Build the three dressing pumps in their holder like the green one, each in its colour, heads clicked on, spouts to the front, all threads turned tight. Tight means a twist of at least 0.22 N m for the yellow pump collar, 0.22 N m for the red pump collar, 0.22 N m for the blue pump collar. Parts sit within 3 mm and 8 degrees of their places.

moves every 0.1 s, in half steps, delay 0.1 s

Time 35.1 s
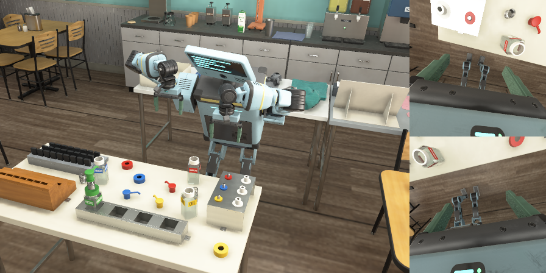C530 R462693645500600501404500528110e416652705 L527704602500600500404500528110e602662619

hold
R500494500e509480511 L500492500e499512492
R500478502e525446525 L500476502e494524481
R502458502498500502500e534422535 L500460502498500500500e491522479
R502448502e534418531 L502450502e486508486
R500448502e531424524 L500450502e485498492
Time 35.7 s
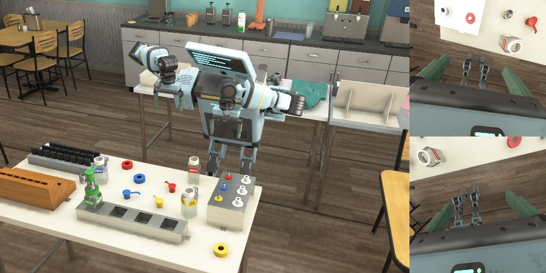C530 R462685646500600500404500528110e423638711 L528695602500600499404500528110e600665615

R498456500e526432517 L500458500e486494496
R498470498e521440511 L498474498e490496497
R499490496502500498500e514458504 L498492498502500500500e492506497
R499504496e506484499 L500504498e495512495
L500506498
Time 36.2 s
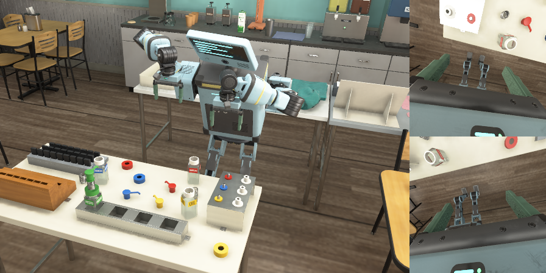C530 R462679645501600501404500528110e428624714 L528690602499600500404499528110e597666614

hold
hold
hold
B504497506
R500500500 B511491518
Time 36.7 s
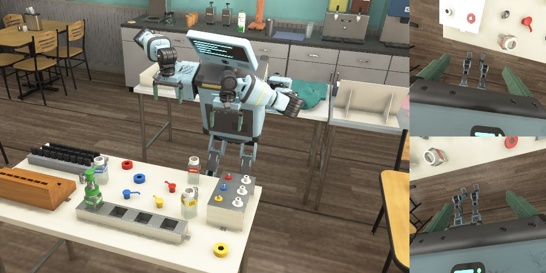C530 R462678644500600501404500527110e427625713 L528689602499600500404499528110e597666614

B520484533
B529478546
B536474556
B540471563
B541470565
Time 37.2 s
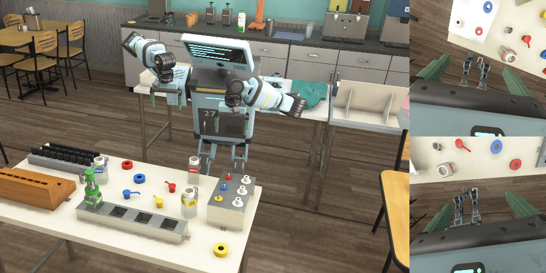C530 R462679618500600501400500509110e416625679 L535690588499600500400500510110e601666612

B541471565
B537474559
B532477551
B524482539
B515488526
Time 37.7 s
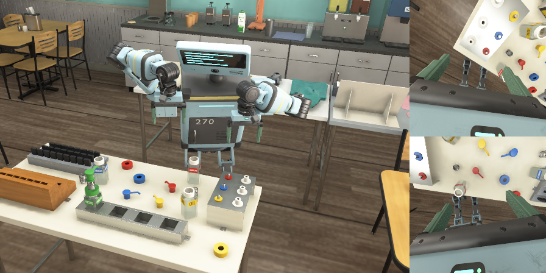C530 R469679586500600501401500488110e411625637 L546690572500600500401500489110e606666611

B506495511
hold
hold
hold
hold
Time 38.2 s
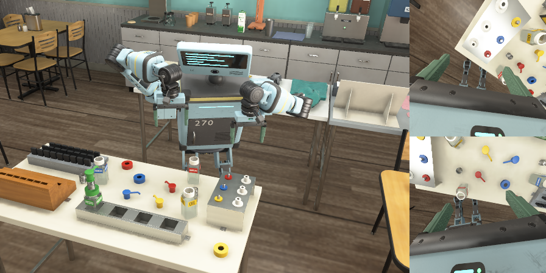C530 R471678585500600501401500486110e411625634 L548689573499600500401499487110e607666611

hold
hold
hold
hold
hold
hold
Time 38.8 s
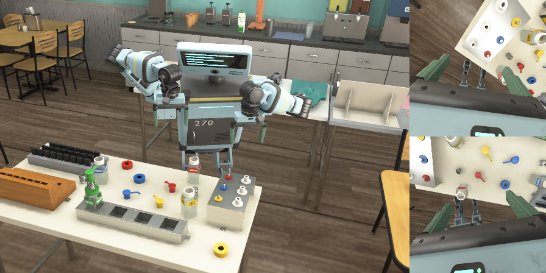C530 R470678585500600501401500486110e411625634 L548689572500600500401499487110e607666611

R498500500
R494498499
R488496498498502500500
R482494498498504500500
R476492499498506500500e490498519
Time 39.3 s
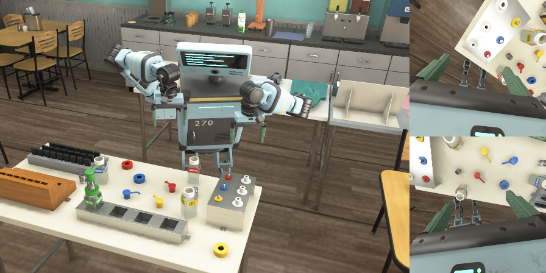C530 R468678584500600500401500487110e410625634 L548689572500600500401499487110e607666611

R470488498496508499500e487496525
R466486498496508499500e483500526
R458486499496508499500e478502527
R452488500494510499500e476504531
R447486501494512499500e473506535
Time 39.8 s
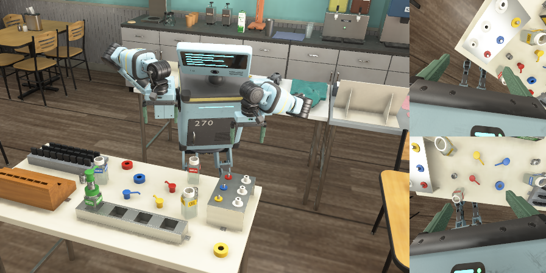C530 R457674584501600496400501496110e404625642 L548689572499600500401499487110e607666611

R443486503494512497500e471510537
R441486505494512497500e469512540
R436488508495514495500e466516542
R434490510495514495500e466520542
R432492511497512494500e464524544
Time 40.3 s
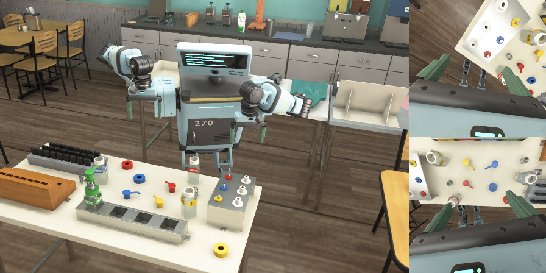C530 R443671585504599491400505507110e397628651 L548689572499600500401499487110e607666611

R433498516497512494500e464528542
R433502518497512492500e462532544
R435508518497512490500e464538542
R439512518497510490500e465542538
R443518519499508490500e465548534
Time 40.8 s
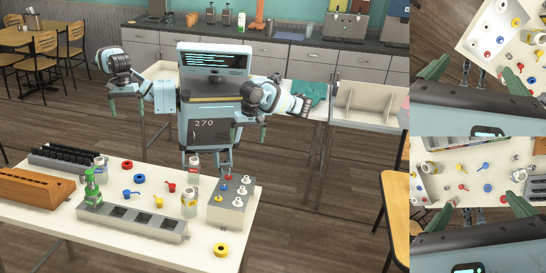C530 R423672590512598487403515518110e385640665 L548690572499600500401499487110e607666611

R449522518500506488500e466550530
R456530516500504488500e467556524
R462532515500502488500e469558518
R470536512502500488500e472560511
R479538507502498486500e475560505
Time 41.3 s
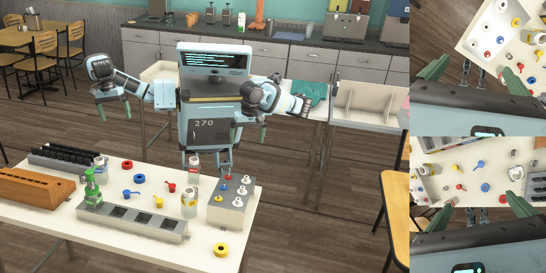C530 R411680594524596486406527521110e376656671 L548689572499600500401499487110e607666611

R485540504502494488500e478560497
R494540501502492488500e481560492
R502540498501490490500e484560484
R509540493503488490500e487556476
R517536490503484492500e492548469
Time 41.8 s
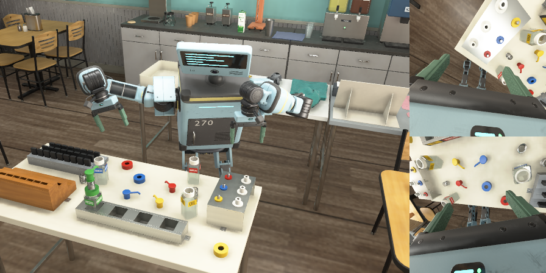C530 R410690595535593489408536515110e371669669 L548689572499600500401499487110e607666611

R524532489501482494500e494548465
R528528487501482496500e497544461
R532524484500480498500e499534458
R534522484500480500500e502526454
R536516484500480502500
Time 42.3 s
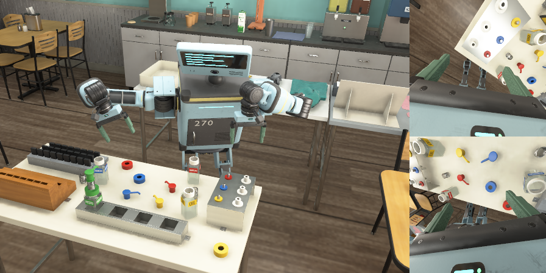C530 R417698591540591496408540499110e370681659 L548689572500600500401499487110e607666611

R536512484499480504500
R538508485499478506500e511512449
R536504484497478508500
R534502484497480510500
R534502488499482510500
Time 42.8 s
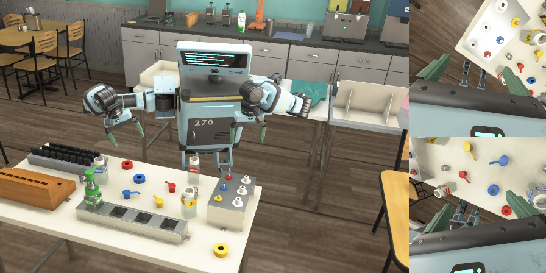C530 R428701586534594503409534478110e374686642 L548689572500600500401500487110e607666612

R532496490496482512500
R528494489496482514500e515484462
R525492491496484514500e509458477
R521490493496486514500
R517492494496488514500
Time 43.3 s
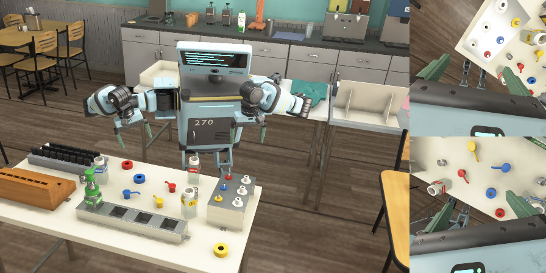C530 R436699584522598505410522463110e378682632 L548689572500600500401500487110e607665612

R515492492496488514500
R513490494495490511500
R511490495496492512500
R508490497496492512500e505430511 Le500500498
R506490497496494512500e502424518
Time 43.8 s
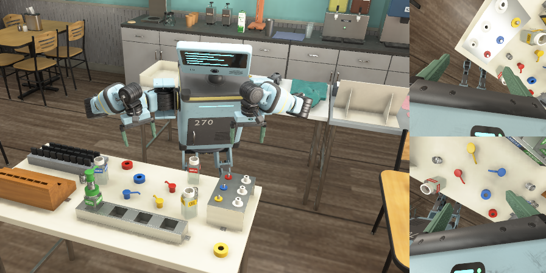C530 R439697582510599503412510454110e382677626 L548689572500600500401500487110e607666612

R502490496496494512500e504440513
R502490498497494510500e508462503
R502490498497496508500e506482497
R502496498497498506500e504490497
Re504494497
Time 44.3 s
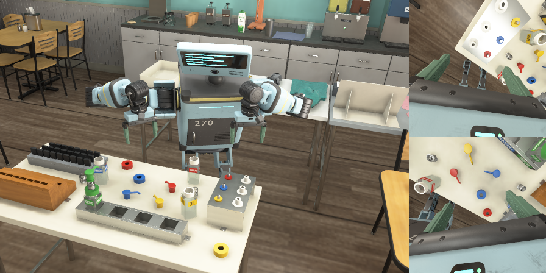C530 R440695582502600501413502450110e383669627 L548689572499600500401499487110e607666611

R500498500500500502500
R500498500
hold
hold
R502502498500500500470 L502500502
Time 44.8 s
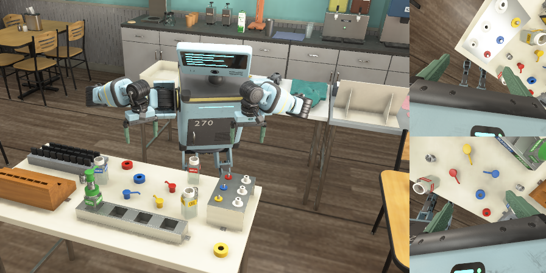C530 R440694581500600500413500450110e384668627 L548689572500600500401499487110e607666611

R509506493 L509504511e519490512
R520514486 L521506525e536482521
R542526473 L538508547e562474538
R559536461 L554514567e579464557
R569544452 L564516581e590464572
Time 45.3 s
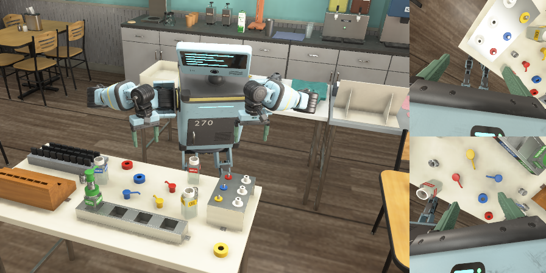C530 R447698577500600500413500450080e387667623 L554691580500600499401500487110e614663616

R573546449500498500500 L566518585e584484569
R573546449 L565518587e578508564
R573550449 L565518587e576520566
R573548449 L566518585e571522572
R575546449 L566516585502502500500e565524575
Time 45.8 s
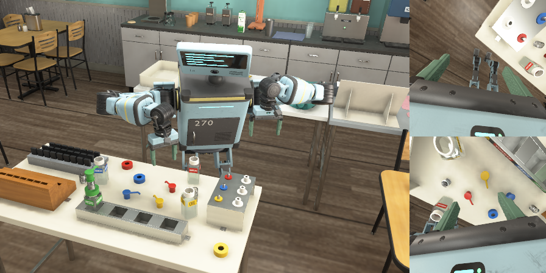C530 R467711563500600501414500449080e401666607 L572696603500600499401500487110e637660635

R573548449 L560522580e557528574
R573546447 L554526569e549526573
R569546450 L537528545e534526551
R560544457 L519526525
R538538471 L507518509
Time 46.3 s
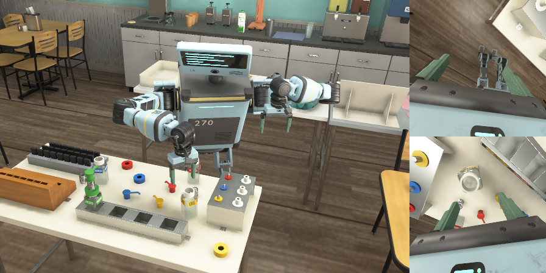C530 R487724549500600501414501449080e421670594 L585703621500600500401500488110e652667654

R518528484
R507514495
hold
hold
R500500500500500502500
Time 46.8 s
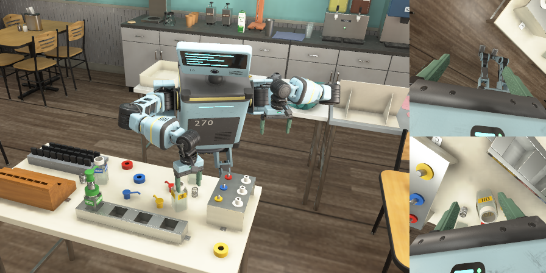C530 R491729546500600501414501449080e428673591 L586704621500600500401500488110e653669655

hold
hold
R491494511
R477486523
R460476541e446478525
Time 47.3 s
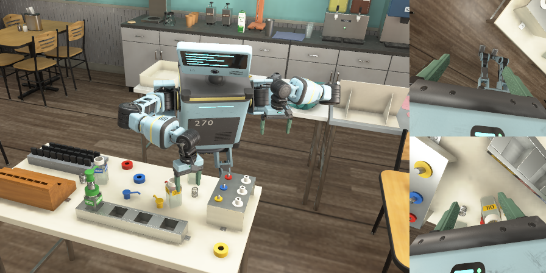C530 R490729548499600500414500449080e427673591 L586705621500600500401500488110e653669655

R446472556500498498500
R442486559
R449508554
R465524538
R479526520
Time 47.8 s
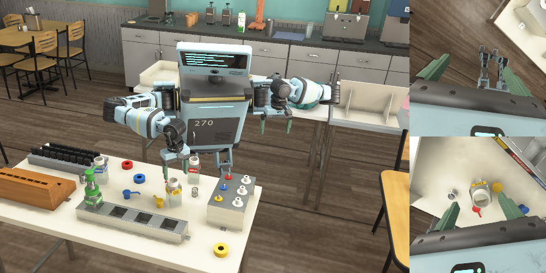C530 R475727562500600500414500449080e408671601 L586704621500600500401500488110e653669655

R491518509
hold
hold
hold
R500510498
R500524498
